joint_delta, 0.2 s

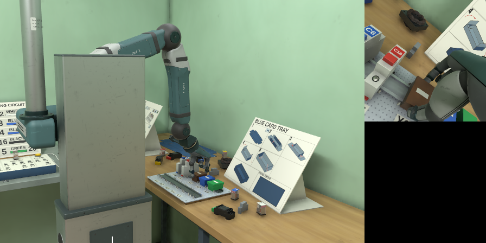R joints 86 62 114 -33 9, 117 -496 45, 9 0 -100, -5 -100 0, 31, tips 15 15 124, 15 76 125, 6 45 63. Torso joints 792. Base. Camera -1122 359 556, 84 -52 -19, -52 -85 2

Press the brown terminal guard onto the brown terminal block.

R500521484498500485t502532492i504469491m500500500 B500500500
